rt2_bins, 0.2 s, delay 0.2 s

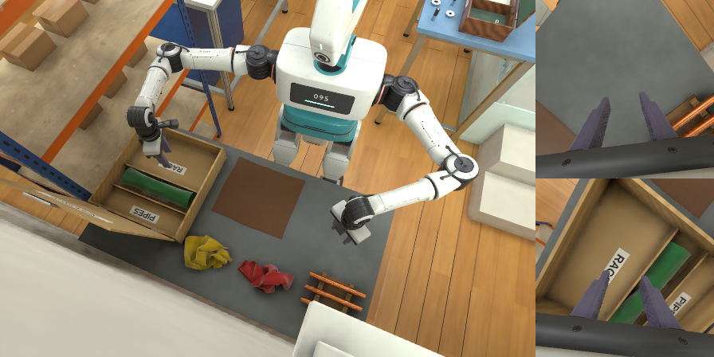R 404 -493 953, -1 0 -100, 93 36 -1, 52. L 486 185 908, 0 0 -100, 64 77 0, 50. Base. Camera 810 44 1983, -38 -14 -91, -30 95 -2

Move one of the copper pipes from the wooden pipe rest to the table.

0 140 138 128 128 129 134 151 128 129 128 128 128 128 154 127 128 122
